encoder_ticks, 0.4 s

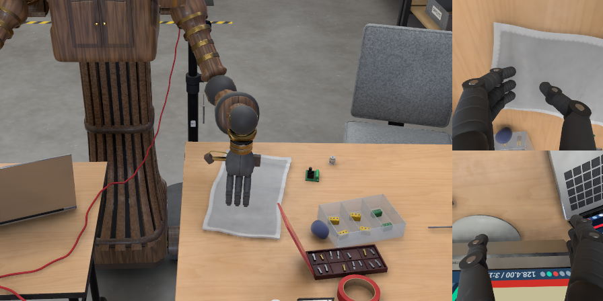R joints 47 22 58 16 -107 -102, 661 -452 114, 0 0 -100, 0 100 0, 126, tips 0 -75 145, 23 74 147, 0 74 147, -23 74 147. L joints 32 21 78 20 -107 -11, 616 393 71, 6 -2 -100, -99 13 -6, 37, tips 0 29 145, 23 -27 147, 0 -27 147, -23 -27 146. Torso joints 709. Camera 1901 248 1085, -83 7 -56, 7 100 3
2583,2303,2710,2227,833,886,126,0,-75,145,23,74,147,0,74,147,-23,74,147,2409,2283,2937,2279,829,1917,37,0,29,145,23,-27,147,0,-27,147,-23,-27,146,709

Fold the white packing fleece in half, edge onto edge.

2583,2303,2710,2227,832,886,126,0,-75,145,23,74,147,0,74,147,-23,74,147,2479,2240,2839,2227,872,1844,38,0,29,145,23,-27,147,0,-27,147,-23,-27,146,709
